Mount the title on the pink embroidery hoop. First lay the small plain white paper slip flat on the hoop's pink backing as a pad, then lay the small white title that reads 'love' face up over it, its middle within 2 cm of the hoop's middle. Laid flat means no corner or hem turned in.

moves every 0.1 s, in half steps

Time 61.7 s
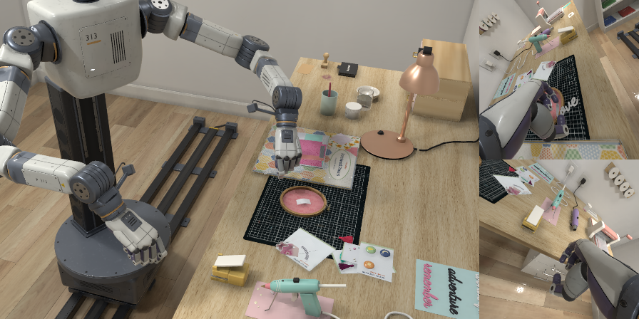C534 R453717469500600500590500456014t517526607i517568608m506543574r490540566l479539559e358678515 L536727569496600500494500600016t517475606i517432608m506456568r490459561l479460555e515678672

L514506492
L529512482
L543518469500498500500
L549520463
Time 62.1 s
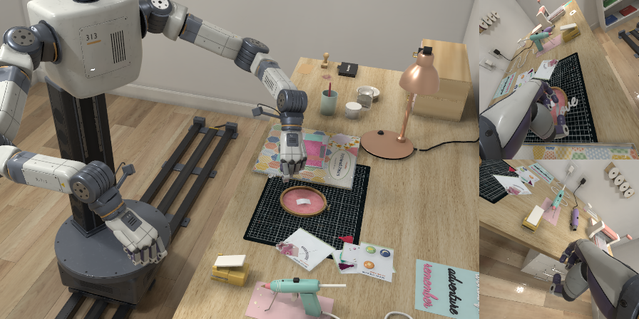C534 R453717469500600500590500456014t517526607i517568608m506543574r490540566l479539559e358678515 L540729566495600500494500600016t517475606i517432608m506456568r490459561l479460555e515678667

L552522461
L553526464501498498500
L552530465
L552530465
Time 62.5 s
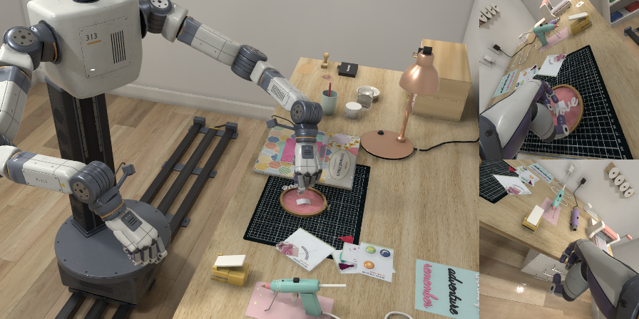C534 R453717469500600500590500456014t517526607i517568608m506543574r490540566l479539559e358678515 L551734559495600500492499600016t517475606i517432608m506456568r490459561l479460555e512679652

L543532469498498499500
L532532477
L519526488
L510516494501498498500
